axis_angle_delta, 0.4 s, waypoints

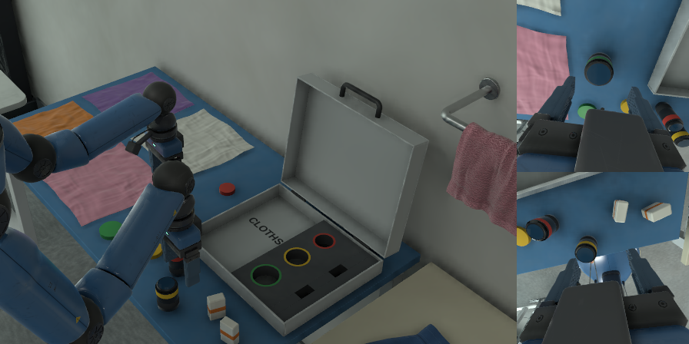R 472 -20 141, 0 0 -100, 0 -100 0, 76. L 613 285 114, 0 0 -100, 0 -100 0, 82. Base. Camera -21 -964 1198, 47 64 -61, 81 -59 0

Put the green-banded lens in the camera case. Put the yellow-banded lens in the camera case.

right position: -1.5 3.8 -4.7; rotation: 0.99 0.15 0.05 0.3
left position: 0.3 0.8 -2.8; rotation: 0.42 -0.90 0.14 0.1
